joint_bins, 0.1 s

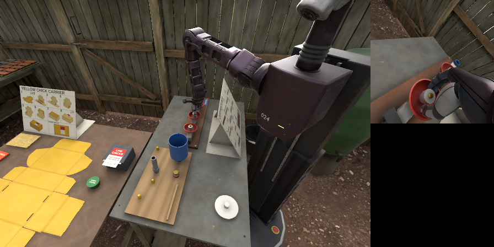R joints -34 112 -54 122 -149 40 13, 107 -493 102, 6 13 -99, -47 -87 -14, 34, tips 13 16 104, 20 63 105, 5 63 105, -9 34 55, -18 33 50. Torso joints 731. Base. Camera 603 221 758, -39 -65 -65, -85 53 -3

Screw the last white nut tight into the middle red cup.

128 128 128 128 127 129 128 109 128 128 128 128 128 128 128 128 128 128 128 128 128 128 128 128 128 128 128
